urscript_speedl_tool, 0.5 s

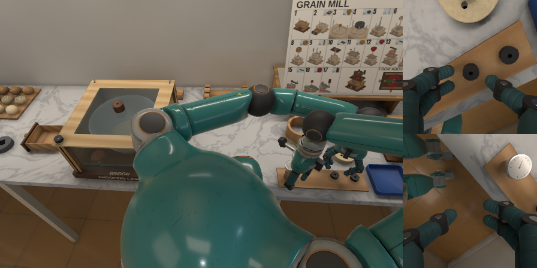R 235 663 389, 0 100 0, 70 0 71, 34, tips 0 -26 145, 12 25 146, -12 25 146. L 424 758 488, 0 100 0, 76 0 -65, 40, tips 0 29 145, 12 -28 146, -12 -28 147. Base. Camera 1667, -5 75 66, 100 6 0

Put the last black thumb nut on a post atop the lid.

speedl(in_tool([0.000, 0.000, 0.000, 0.00, 0.00, 0.00]), a=5) # right
rq_move(186) # right
set_thumb([0.000, 0.000, 0.000]) # right
set_index([0.000, 0.000, 0.000]) # right
set_middle([0.000, 0.000, 0.000]) # right
speedl(in_tool([-0.006, 0.007, 0.024, 0.00, 0.00, 0.02]), a=5) # left
rq_move(185) # left
set_thumb([0.000, -0.005, 0.000]) # left
set_index([0.000, 0.006, 0.000]) # left
set_middle([0.000, 0.005, 0.000]) # left
set_base([0.000, 0.000, 0.000])
